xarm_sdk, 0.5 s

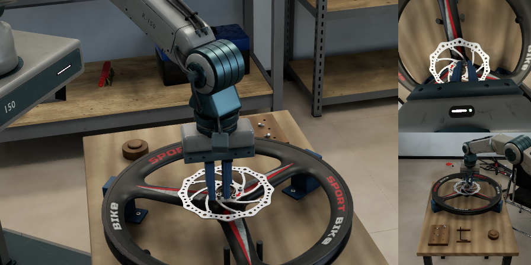R 720 -203 111, 0 0 -100, -84 -54 0, 13. Camera 1099 -1018 745, -39 77 -50, 90 42 -5
arm.set_servo_cartesian([719.6, -202.6, 110.7, 179.7, 0.0, -57.6])
arm.set_gripper_position(99)

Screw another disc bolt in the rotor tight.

arm.set_servo_cartesian([719.4, -202.6, 109.0, 179.8, 0.0, -86.7])
arm.set_gripper_position(0)
